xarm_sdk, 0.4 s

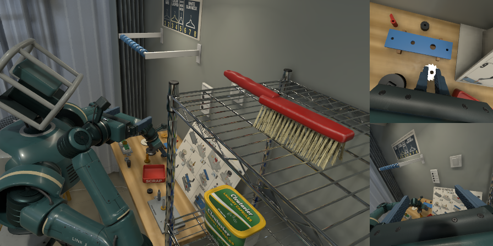R 325 -84 499, 63 77 -7, 77 -63 0, 110. L 483 362 44, 48 11 -87, 23 -97 0, 16. Base. Camera 332 -787 850, 19 86 -47, 98 -19 5
right.set_servo_cartesian([325.2, -83.7, 499.5, -179.5, -86.0, 50.2])
right.set_gripper_position(850)
left.set_servo_cartesian([483.0, 361.7, 43.8, 179.7, -29.7, 13.2])
left.set_gripper_position(124)
base.move(0.0, 0.0, 0.0)

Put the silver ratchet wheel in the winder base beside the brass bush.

right.set_servo_cartesian([325.0, -83.9, 499.5, -179.6, -86.0, 50.3])
left.set_servo_cartesian([483.2, 360.8, 69.5, 179.7, -29.6, 13.1])
left.set_gripper_position(0)
base.move(-0.1, 0.0, 0.0)
